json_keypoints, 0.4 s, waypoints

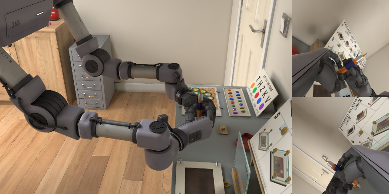R 618 28 226, -12 99 8, 99 11 6, 8, tips 15 34 124, 21 58 124, 5 57 125, -12 43 56, -28 40 51. L 619 26 191, 8 -100 -4, -100 -8 1, 3, tips 16 -32 108, 22 -57 109, 5 -43 69, -11 -40 61, -27 -38 55. Base. Camera 703 -782 712, -27 83 -49, 96 29 -3
{"right": {"points": [631.9, -90.9, 216.8, 603.7, 26.3, 225.5, 631.8, 29.5, 227.3], "thumb": [14.9, 34.3, 124.0], "index": [21.5, 58.3, 124.5], "middle": [5.0, 57.1, 124.6], "ring": [-11.8, 42.8, 56.0], "little": [-27.7, 40.1, 50.9]}, "left": {"points": [609.3, 145.6, 195.3, 607.4, 25.1, 190.7, 630.1, 26.9, 190.5], "thumb": [15.6, -32.2, 107.6], "index": [21.8, -56.8, 108.9], "middle": [5.0, -43.3, 68.6], "ring": [-11.4, -40.2, 60.9], "little": [-27.1, -37.6, 55.0]}, "base": [0.0, 0.0, 0.000]}

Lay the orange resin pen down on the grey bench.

{"right": {"points": [632.0, -91.0, 216.9, 603.8, 26.2, 225.6, 632.0, 29.4, 227.4], "thumb": [15.0, 33.2, 124.0], "index": [21.5, 59.3, 124.5], "middle": [5.0, 57.8, 124.4], "ring": [-11.6, 42.0, 55.6], "little": [-27.4, 39.7, 51.2]}, "left": {"points": [609.2, 145.6, 195.2, 608.7, 25.2, 190.6, 628.6, 26.8, 190.5], "thumb": [16.6, -38.6, 105.1], "index": [20.8, -49.1, 105.0], "middle": [5.0, -43.4, 64.1], "ring": [-11.5, -41.3, 56.4], "little": [-27.2, -38.8, 51.9]}, "base": [-0.1, 0.0, 0.000]}
